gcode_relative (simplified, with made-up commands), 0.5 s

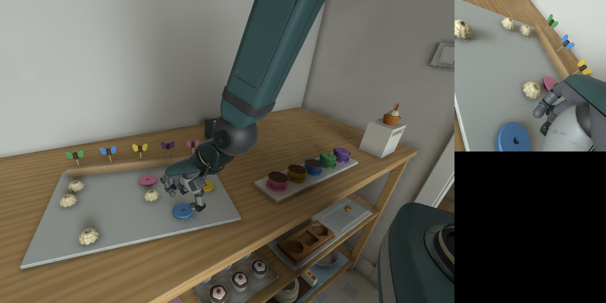R 515 -68 856, 0 0 -100, 98 -18 0, 32, tips 15 15 109, 16 79 109, 6 43 74. Base. Camera 268 265 1213, 36 -81 -47, -90 -44 7

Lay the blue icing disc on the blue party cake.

G91 G1 X-0.3 Y0.0 Z-26.6 A0.0 B0.0 C0.0 S32.0
